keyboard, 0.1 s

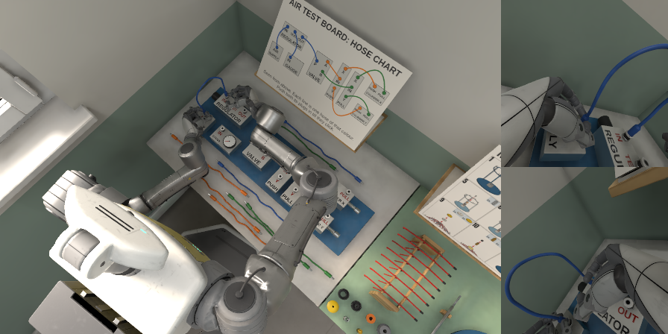R -171 1178 653, -90 42 13, 24 20 95, 11, tips 17 31 122, 18 70 123, 7 47 80, -11 43 71. L -269 1243 637, 53 48 70, 81 -4 -59, 1, tips 18 -39 121, 19 -65 123, 7 -48 68, -11 -47 60. Base. Camera 2036, -7 95 31, 100 7 0

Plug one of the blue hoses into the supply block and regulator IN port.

R> x1 L> thumb 0 1 0
